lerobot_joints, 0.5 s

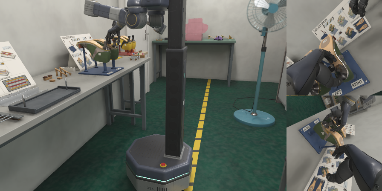R joints 77 79 -60 96 111 -84 -81, 461 -310 1124, 51 0 -86, -1 100 0, 58, tips 15 10 124, 24 84 125, 7 84 126, -10 40 66, -21 39 59. L joints -8 104 -93 102 63 -98 108, 384 -100 1060, 8 0 -100, -100 0 -8, 57, tips 15 -10 125, 23 -81 126, 6 -83 126, -10 -40 66, -22 -39 59. Torso joints 599. Base. Camera -380 1421 1203, 31 -89 -32, -95 -32 -3
{"right_j1.pos": 77.4, "right_j2.pos": 79.1, "right_j3.pos": -59.6, "right_j4.pos": 95.8, "right_j5.pos": 110.8, "right_j6.pos": -84.5, "right_j7.pos": -80.7, "right_grip.pos": 61, "right_thumb_x.pos": 14.6, "right_thumb_y.pos": 10.2, "right_thumb_z.pos": 124.2, "right_index_x.pos": 23.7, "right_index_y.pos": 83.5, "right_index_z.pos": 125.5, "right_middle_x.pos": 6.6, "right_middle_y.pos": 83.8, "right_middle_z.pos": 125.7, "right_ring_x.pos": -9.6, "right_ring_y.pos": 40.1, "right_ring_z.pos": 66.0, "right_little_x.pos": -21.4, "right_little_y.pos": 39.2, "right_little_z.pos": 59.4, "left_j1.pos": -7.7, "left_j2.pos": 103.6, "left_j3.pos": -92.9, "left_j4.pos": 102.4, "left_j5.pos": 63.4, "left_j6.pos": -98.4, "left_j7.pos": 108.2, "left_grip.pos": 59, "left_thumb_x.pos": 15.1, "left_thumb_y.pos": -10.4, "left_thumb_z.pos": 124.6, "left_index_x.pos": 23.3, "left_index_y.pos": -80.6, "left_index_z.pos": 126.2, "left_middle_x.pos": 6.3, "left_middle_y.pos": -83.1, "left_middle_z.pos": 125.8, "left_ring_x.pos": -9.7, "left_ring_y.pos": -40.1, "left_ring_z.pos": 65.8, "left_little_x.pos": -21.5, "left_little_y.pos": -39.5, "left_little_z.pos": 59.4, "t1.pos": 599.0, "forward.pos": 0.0, "left.pos": 0.0, "turn_left.pos": 0.0}

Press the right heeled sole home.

{"right_j1.pos": 77.6, "right_j2.pos": 79.0, "right_j3.pos": -59.5, "right_j4.pos": 96.3, "right_j5.pos": 110.8, "right_j6.pos": -84.4, "right_j7.pos": -80.6, "right_grip.pos": 61, "right_thumb_x.pos": 14.6, "right_thumb_y.pos": 10.6, "right_thumb_z.pos": 124.2, "right_index_x.pos": 23.7, "right_index_y.pos": 83.3, "right_index_z.pos": 125.5, "right_middle_x.pos": 6.1, "right_middle_y.pos": 84.4, "right_middle_z.pos": 125.7, "right_ring_x.pos": -9.6, "right_ring_y.pos": 40.2, "right_ring_z.pos": 65.8, "right_little_x.pos": -21.3, "right_little_y.pos": 38.8, "right_little_z.pos": 59.0, "left_j1.pos": -2.5, "left_j2.pos": 108.5, "left_j3.pos": -85.4, "left_j4.pos": 100.9, "left_j5.pos": 70.0, "left_j6.pos": -100.4, "left_j7.pos": 100.5, "left_grip.pos": 62, "left_thumb_x.pos": 15.2, "left_thumb_y.pos": -10.9, "left_thumb_z.pos": 124.6, "left_index_x.pos": 24.0, "left_index_y.pos": -84.7, "left_index_z.pos": 125.7, "left_middle_x.pos": 6.0, "left_middle_y.pos": -83.8, "left_middle_z.pos": 125.6, "left_ring_x.pos": -9.7, "left_ring_y.pos": -39.8, "left_ring_z.pos": 65.2, "left_little_x.pos": -21.3, "left_little_y.pos": -39.3, "left_little_z.pos": 58.7, "t1.pos": 600.4, "forward.pos": 0.6, "left.pos": -0.1, "turn_left.pos": 0.0}
